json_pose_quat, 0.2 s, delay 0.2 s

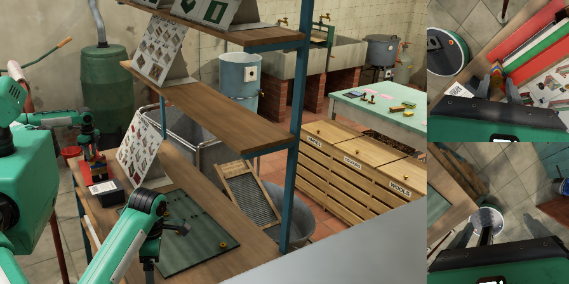R 506 -278 1186, 0 0 -100, 0 -100 0, 110. L 116 693 1025, 0 0 -100, 45 89 -1, 34. Base. Camera 621 -1097 1957, 5 90 -44, 100 -5 0
{"right": {"position": [0.506, -0.278, 1.186], "rotation": [0.000, 1.000, 0.000, -0.001], "gripper": 0.110}, "left": {"position": [0.116, 0.693, 1.025], "rotation": [0.001, -0.231, -0.973, 0.003], "gripper": 0.034}, "base": [0.000, 0.000, 0.000]}

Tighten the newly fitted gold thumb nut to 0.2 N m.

{"right": {"position": [0.506, -0.279, 1.186], "rotation": [0.000, 1.000, 0.000, 0.000]}, "left": {"position": [0.116, 0.692, 1.025], "rotation": [0.001, -0.382, -0.924, 0.001], "gripper": 0.000}}
